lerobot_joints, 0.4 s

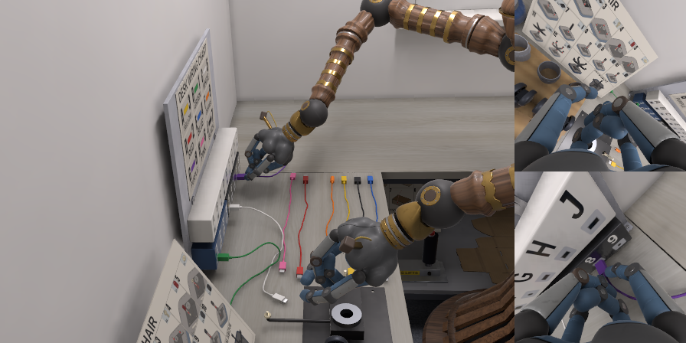R joints 32 101 -122 103 34 -47 -78, 861 -115 70, 74 9 -67, -66 -5 -75, 0, tips 0 24 140, 13 13 176, 0 -24 102, -13 13 177. L joints 105 117 -106 128 51 -19 -116, 596 602 242, 78 7 -63, 63 5 78, 0, tips 0 -23 140, 20 0 178, 0 25 103, -20 0 178. Torso joints 187. Base. Camera 507 1444 962, 17 -85 -49, -98 -17 -6
{"right_j1.pos": 31.7, "right_j2.pos": 101.4, "right_j3.pos": -121.8, "right_j4.pos": 103.2, "right_j5.pos": 33.6, "right_j6.pos": -47.1, "right_j7.pos": -78.0, "right_grip.pos": 0, "right_thumb_x.pos": 0.0, "right_thumb_y.pos": 23.7, "right_thumb_z.pos": 140.3, "right_index_x.pos": 12.9, "right_index_y.pos": 13.0, "right_index_z.pos": 176.1, "right_middle_x.pos": 0.0, "right_middle_y.pos": -24.3, "right_middle_z.pos": 101.7, "right_ring_x.pos": -12.7, "right_ring_y.pos": 13.2, "right_ring_z.pos": 176.6, "left_j1.pos": 105.4, "left_j2.pos": 117.4, "left_j3.pos": -106.2, "left_j4.pos": 128.0, "left_j5.pos": 50.6, "left_j6.pos": -19.5, "left_j7.pos": -115.8, "left_grip.pos": 0, "left_thumb_x.pos": 0.0, "left_thumb_y.pos": -22.8, "left_thumb_z.pos": 140.0, "left_index_x.pos": 20.3, "left_index_y.pos": 0.0, "left_index_z.pos": 178.4, "left_middle_x.pos": 0.0, "left_middle_y.pos": 24.8, "left_middle_z.pos": 102.6, "left_ring_x.pos": -19.8, "left_ring_y.pos": -0.2, "left_ring_z.pos": 178.4, "t1.pos": 187.1, "forward.pos": 0.0, "left.pos": 0.0, "turn_left.pos": 0.0}

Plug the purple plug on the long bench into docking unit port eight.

{"right_j1.pos": 31.8, "right_j2.pos": 100.6, "right_j3.pos": -121.8, "right_j4.pos": 102.9, "right_j5.pos": 31.7, "right_j6.pos": -47.7, "right_j7.pos": -77.3, "right_grip.pos": 0, "right_thumb_x.pos": 0.0, "right_thumb_y.pos": 34.6, "right_thumb_z.pos": 120.7, "right_index_x.pos": -7.0, "right_index_y.pos": 3.9, "right_index_z.pos": 163.5, "right_middle_x.pos": 0.0, "right_middle_y.pos": -25.2, "right_middle_z.pos": 111.3, "right_ring_x.pos": 7.1, "right_ring_y.pos": 3.4, "right_ring_z.pos": 164.8, "left_j1.pos": 105.2, "left_j2.pos": 117.4, "left_j3.pos": -106.3, "left_j4.pos": 128.0, "left_j5.pos": 50.7, "left_j6.pos": -19.5, "left_j7.pos": -115.8, "left_grip.pos": 0, "left_thumb_x.pos": 0.0, "left_thumb_y.pos": -33.9, "left_thumb_z.pos": 121.7, "left_index_x.pos": 20.2, "left_index_y.pos": 0.1, "left_index_z.pos": 178.4, "left_middle_x.pos": 0.0, "left_middle_y.pos": 25.6, "left_middle_z.pos": 113.0, "left_ring_x.pos": -19.4, "left_ring_y.pos": -0.2, "left_ring_z.pos": 177.8, "t1.pos": 186.9, "forward.pos": 0.3, "left.pos": 0.0, "turn_left.pos": 0.1}
